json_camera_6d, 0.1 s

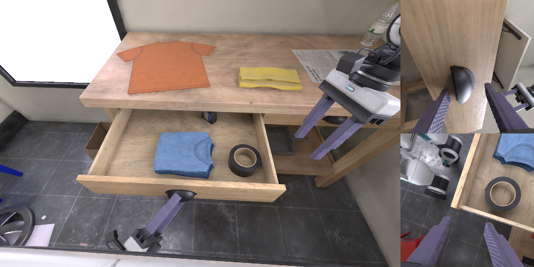R 274 25 425, -22 72 66, -12 -69 71, 61. L -68 207 524, 63 -71 30, -10 -46 -88, 62. Base. Head 3 52. Camera 588, 0 -62 -79
{"right": {"position": [0.274, 0.025, 0.425], "rotation": [-0.967, -0.079, -0.242, -0.122, -0.688, 0.715], "gripper": 0.061}, "left": {"position": [-0.068, 0.207, 0.524], "rotation": [-0.767, -0.527, 0.366, -0.101, -0.464, -0.880], "gripper": 0.062}, "base": [0.000, 0.000, 0.000], "head": [0.053, 0.906]}

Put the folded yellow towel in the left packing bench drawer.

{"right": {"position": [0.274, 0.025, 0.425], "rotation": [-0.967, -0.079, -0.242, -0.122, -0.688, 0.715], "gripper": 0.061}, "left": {"position": [-0.078, 0.210, 0.522], "rotation": [-0.767, -0.526, 0.367, -0.103, -0.464, -0.880], "gripper": 0.062}, "base": [0.000, 0.000, 0.000], "head": [0.053, 0.906]}
